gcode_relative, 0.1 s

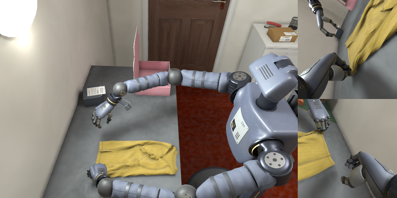R 757 -153 910, 12 -2 -99, 79 60 9, 35, tips 14 22 125, 21 72 126, 4 72 125, -13 73 122, -28 75 109. L 762 113 832, 42 -10 -90, -12 98 -17, 0, tips 13 -45 124, 20 -54 127, 4 -49 125, -12 -47 122, -27 -49 109. Base. Camera 523 635 1879, -1 -71 -70, -100 0 1

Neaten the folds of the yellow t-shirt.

T2 G91 G1 X0.9 Y-1.0 Z4.1 A1.0 B0.0 C0.0 S0.0
